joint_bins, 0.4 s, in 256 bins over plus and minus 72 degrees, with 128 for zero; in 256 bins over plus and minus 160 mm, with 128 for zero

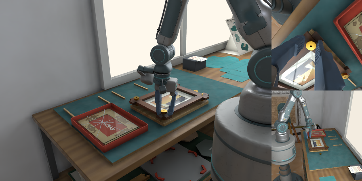R joints -34 25 138 1 14 80, 337 212 70, 4 3 -100, 72 69 6, 32. Torso joints 227. Base. Camera -416 672 557, 83 -39 -40, -45 -89 -6

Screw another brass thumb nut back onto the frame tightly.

128 128 127 141 132 30 90 128 128 128 128
